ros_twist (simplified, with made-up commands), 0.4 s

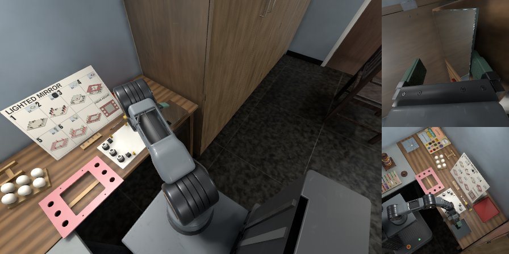R 484 -340 839, -8 -91 -41, 3 41 -91, 94. Base. Head -55 53. Camera -17 106 1565, 35 -50 -80, -82 -57 0

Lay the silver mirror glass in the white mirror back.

twist: {linear: {x: 0.000, y: 0.000, z: 0.000}, angular: {x: 0.00, y: 0.00, z: 0.00}}
gripper: {position: 0.054}
cmd_vel: {linear: {x: 0.000, y: 0.000}, angular: {z: 0.000}}
head: {pan: 0.00, tilt: 0.00}
